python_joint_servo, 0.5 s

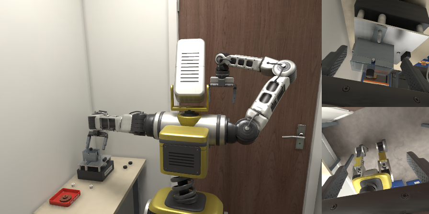R joints 148 32 -107 101 -40 98 -115, 323 -113 465, 0 0 -100, 0 -100 0, 110. L joints 67 76 -74 54 -103 114 -21, 278 624 153, -56 -3 -83, 5 -100 0, 100. Torso joints 445. Base. Camera -868 -159 707, 93 29 -23, 29 -96 -2
right.servo_j([2.590, 0.565, -1.859, 1.769, -0.692, 1.711, -2.002])
right.gripper.move(0.110)
left.servo_j([1.168, 1.318, -1.284, 0.946, -1.789, 1.992, -0.361])
left.gripper.move(0.100)
torso.move(0.445)
base.move(0.000, 0.000, 0.000)

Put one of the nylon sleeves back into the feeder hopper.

left.servo_j([1.199, 1.715, -1.213, 1.357, -1.614, 1.880, -0.313])
left.gripper.move(0.060)
